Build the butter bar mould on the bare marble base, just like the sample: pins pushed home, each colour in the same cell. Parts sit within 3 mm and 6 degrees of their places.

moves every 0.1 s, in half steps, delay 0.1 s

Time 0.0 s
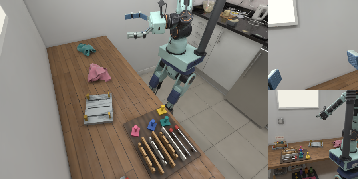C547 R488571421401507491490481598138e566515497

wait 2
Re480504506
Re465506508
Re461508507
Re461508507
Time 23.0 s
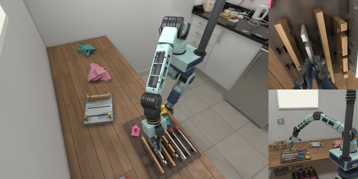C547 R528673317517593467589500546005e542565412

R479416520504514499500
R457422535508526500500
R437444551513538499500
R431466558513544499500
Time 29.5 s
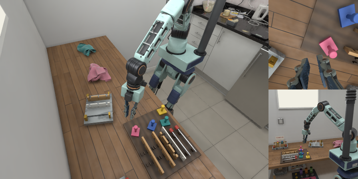C547 R497661353492598480592500462020e549544424

R582500448495452497500
R584500448493452496500
R582500450493454496500
R584500448490454498500
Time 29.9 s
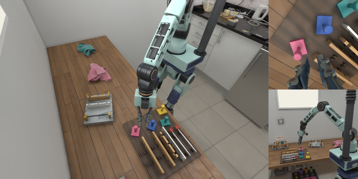C547 R516661341502597475600497497020e549545423

R584502448490454498500
R582506448488454497500e501516486
R578512451488458499500e500520484
R575522454488460499500e494524484
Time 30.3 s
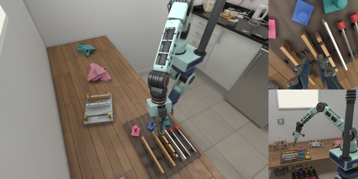C547 R534663330513595470595497532020e549548420

R556526464490470500500
R534528479494482501500
R514522491496492499500
hold
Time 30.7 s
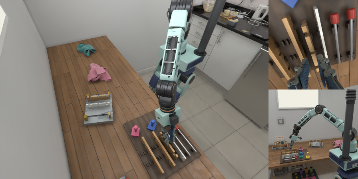C547 R543668324518593468588499547020e548553417

hold
hold
hold
R502512500
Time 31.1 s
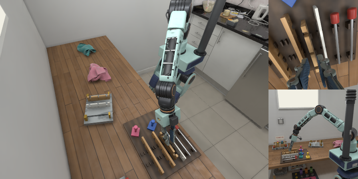C547 R542668324518593467588499547020e548553417

R502526500
R502534500
R500534498
R500528500
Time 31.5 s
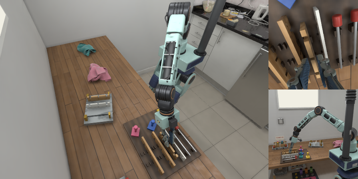C547 R543675324518593468588499547020e547557415

R500522500
R500512500
hold
hold
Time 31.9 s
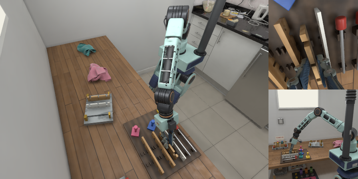C547 R543678324518593467588499547020e546559414

R500500500500500502480
hold
hold
hold
hold
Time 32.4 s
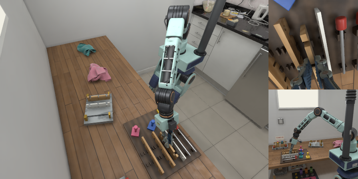C547 R543678324517593467588500547010e546558414

hold
hold
hold
R500478500
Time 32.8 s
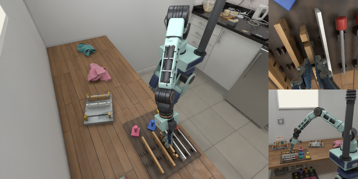C547 R543678324517593467588500547009e546558414

R498454501500502500500
R488428507502508499500
R474416514504514499500
R449422525508526500500
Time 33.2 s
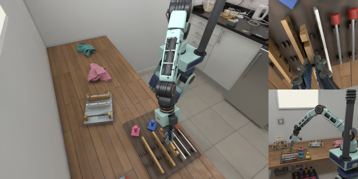C547 R540664326515593467591499541009e549550419

R430444535513538499500
R417466538513546499500
R415484537512548501500
R417494540510548502500
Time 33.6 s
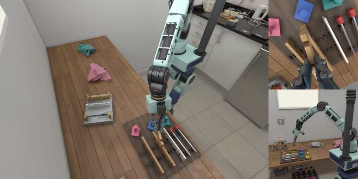C547 R523655334506596472599496510009e550545423

R415500539509548504500
R414500541507548504500
R417500540505548505500
R416500542505548505500
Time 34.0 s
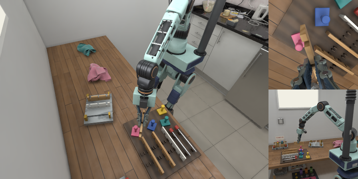C547 R504655343494597477596499472009e551544423

R417500540502548507500e507508489
R415502539501548506500e507510489
R417502540501548506500e500512490
R414500541500548508500
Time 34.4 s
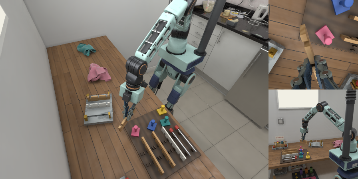C547 R485655352483597482580503439009e551546421

R414500541498548510500
R417500540496548509500
R417500538493546511500
R417504540491546510500
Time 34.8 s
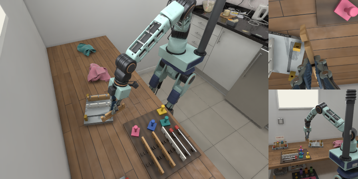C547 R467655361471595488552505415009e549550419

R417508540491546510500
R418518540491544510500
R428526534491538510500
R454528522494526509500
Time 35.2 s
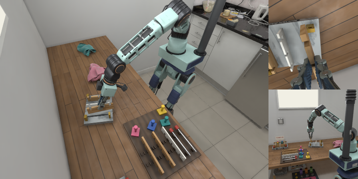C547 R449659369461592493521501402009e544557416

R477528511497514505500
R493518504
hold
hold
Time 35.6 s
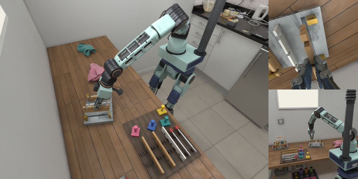C547 R446663371459591494515500401009e543560414

hold
R500512498498500500500
R500524500
R498534500
R499538498
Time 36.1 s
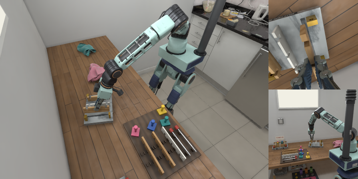C547 R446666371459591493515499401009e542562413

R500532500
R502522500
R502514500
R502512500
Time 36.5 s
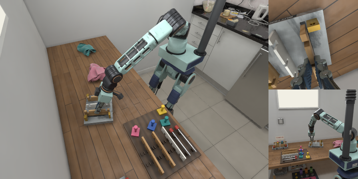C547 R446672371459591493515499401009e541565412

R504510501
R506506501
R504504499499500496500
R500506500500500492500
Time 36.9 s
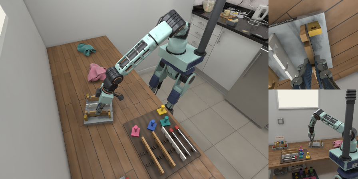C547 R446674371459591493515499401009e541566412

R498510500502500492500
R498512500501500494500
R500508500
hold
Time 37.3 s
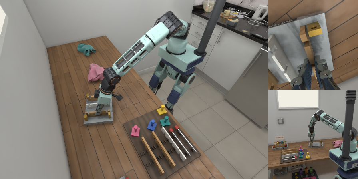C547 R446676370463593494515499401009e538568413

hold
R500502500500500498511
hold
hold
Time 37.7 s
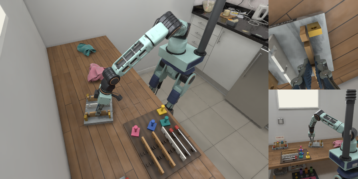C547 R446677370464593493515499401018e537568413

hold
R500488500
R500470500
R516452494502492499496
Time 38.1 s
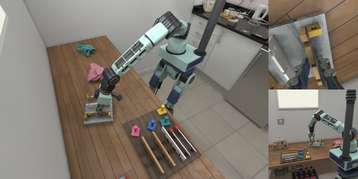C547 R446674370464593493515499401020e538566414

R541438485505478497500e528454511
R563444478506466493500
R578460473508460492500
R581480470508456492500
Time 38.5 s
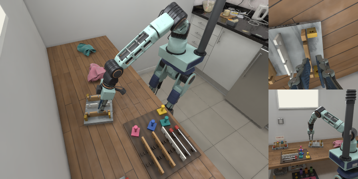C547 R456663367469594490533501406016e544555417

R586490467506454491500
R585496471506454491500
R585498471506454491500
R585500471504454493500
